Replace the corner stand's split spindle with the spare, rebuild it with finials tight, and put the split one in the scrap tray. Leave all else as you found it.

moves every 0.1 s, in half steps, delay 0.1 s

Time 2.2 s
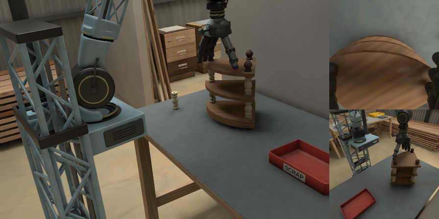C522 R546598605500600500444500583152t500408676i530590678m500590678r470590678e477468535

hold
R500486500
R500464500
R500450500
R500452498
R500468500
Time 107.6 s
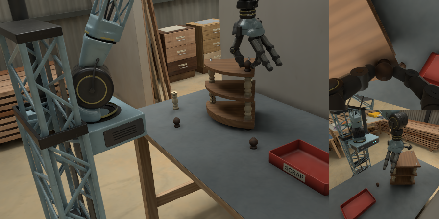C522 R571598583500600500577500436026t500474675i530614665m500523677r470611669e486471531

R500498500500402500500i500492505e513504475
R500500500502404500500i500492505
R500500500502404500500i500492505r500502499
R500500502500404500500i500492505
R500500502500402500500
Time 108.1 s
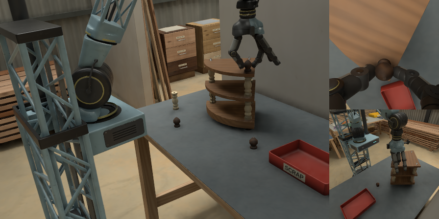C522 R571597583501600500599499515026t500475675i530602673m500524678r470607671e488472526

R498498502500404500500
R498498500500404500500e517508470
R498500500500404500500
R498500500500402502500
R498498500500402500500
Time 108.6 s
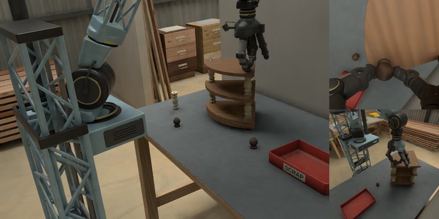C522 R572597583501600500555499584026t500475675i530598676m500524678r470608670e492473519

R498500502500400500500
R498500500500400500500e523514466
R498500500500398500500
R498500500500398500500
R498500500500400500500
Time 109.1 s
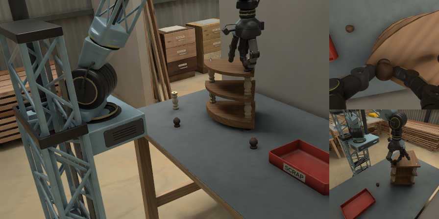C522 R571597583501600500479500598026t500475675i530598676m500523678r470608670e497476511

R500500500500400500500e528522459
R500500498500400500500
R498500498500400500500
R500500498500398500500
R500500498500396500500e536536454
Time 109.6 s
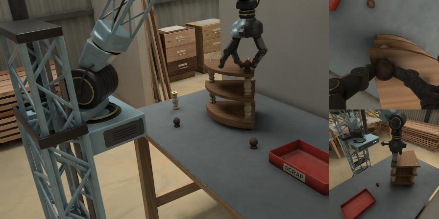C522 R571597583501600501408501538026t500475675i530598676m500523678r470608670e503481502

R500500498500396500500
R500500498500398500500
R500500498500400500500
R500500498500400500500
R500500498500410500500t500508498m500487496e536542462
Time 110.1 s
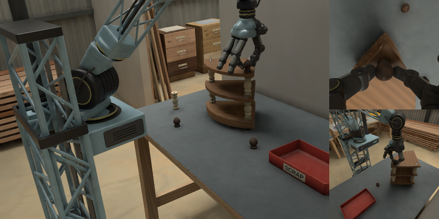C522 R571597583500600501413501452026t500475676i530598676m500523678r470608670e512491491

R502500498500446500500t500502499m500497499
Rt500499500m500501500
hold
R500500500500512500500t500499500
R500500500500548500500m500501500
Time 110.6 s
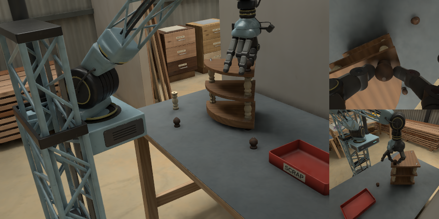C522 R571597583500600501433501426029t500473676i530598676m500525678r470608670e517496486

R498498500500582500500t500496500m500504500
R498498500500600500500t500493500i500511494m500507500r500507495
R500500500500600500500i500515491r500512491
R500500500498602500500t500496500i500514491m500503500r500512491e466464542
R500500502498604500500t500499500i500510492r500510492
